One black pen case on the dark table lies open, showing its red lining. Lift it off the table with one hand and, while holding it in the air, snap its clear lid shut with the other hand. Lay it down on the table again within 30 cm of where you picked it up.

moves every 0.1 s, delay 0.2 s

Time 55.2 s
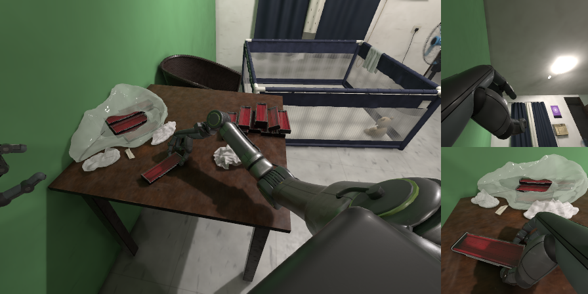C542 R455652402459579453425500566042t519514647i519596649m507552579r488550569l474549562e546629345 L406572318577505564514596476028t518477648i518412649m507449589r489452578l475453570e389645217

Ri499511499m500501505r500500504l500500504
R501500499t498499500i499502500m500501504r500499505l501499504
R501494499t499503500i500496500
R501486499i500493500l501499502
R500472498
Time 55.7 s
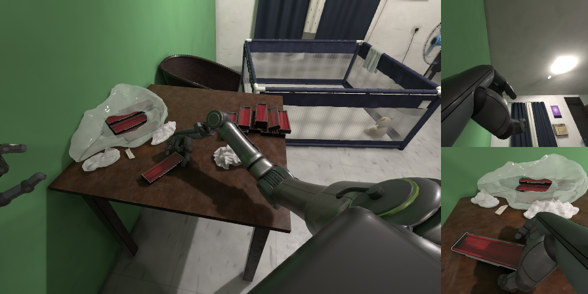C542 R455652402460579453425500566057t518506648i518609649m507552588r488548578l475547570e546629345 L406573318577505564514596476028t518477648i518412649m507449589r489452578l475453570e389645216

R499458497t500504500i500497500
R496446495t500501500i500498500
R494439492
R492439490
R491444488
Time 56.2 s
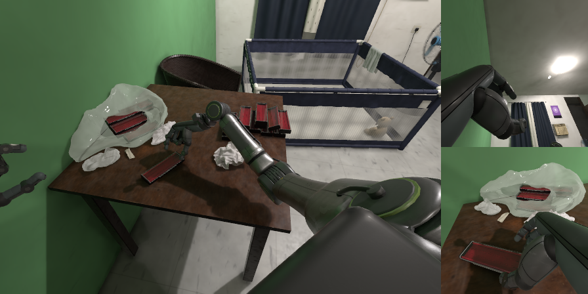C542 R454638401460579454425500566049t518510648i518602649m507552588r488548579l475546571e546626348 L406572318577505564514596476028t518477648i518412649m507449589r489452578l475453570e389645216

R492456489
R493468491
R496481494
hold
hold
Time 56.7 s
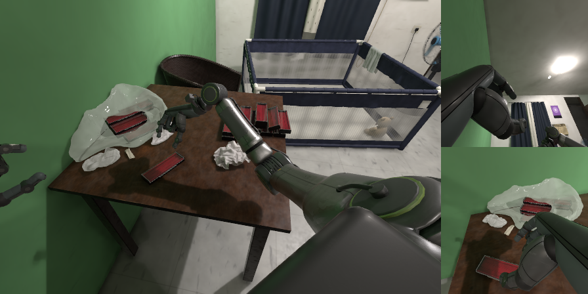C542 R448620405460579453424501565050t518510648i518602649m507552588r488548579l475546571e542619360 L404570324577505564514596476028t518477648i518412649m507449589r489452578l475453570e387643223

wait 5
R501499500
hold
hold
hold
hold
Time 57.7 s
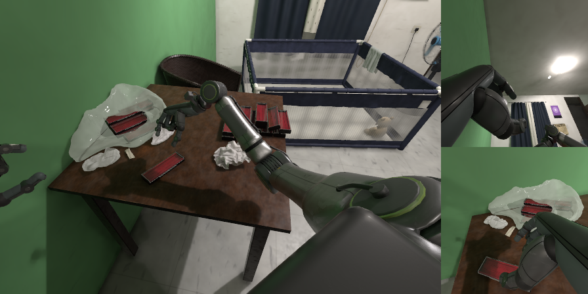C542 R448619404460579453424501565050t518510648i518602649m507552588r488548579l475546571e541618360 L404570324577505564514596476028t518477648i518412649m507449589r489452578l475453570e387643222

hold
hold
hold
hold
hold
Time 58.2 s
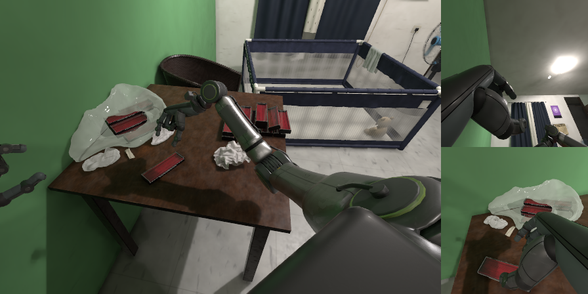C542 R448619405460579453424501565050t518510648i518602649m507552588r488548579l475546571e541618360 L404570324577505564514596476028t518477648i518412649m507449589r489452578l475453570e387643222

hold
hold
hold
hold
hold
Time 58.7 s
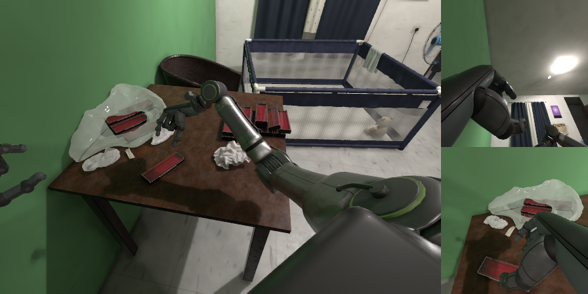C542 R448619405460579453424501565050t518510648i518602649m507552588r488548579l475546571e541618360 L404570324577505564514596476028t518477648i518412649m507449589r489452578l475453570e387643222

done
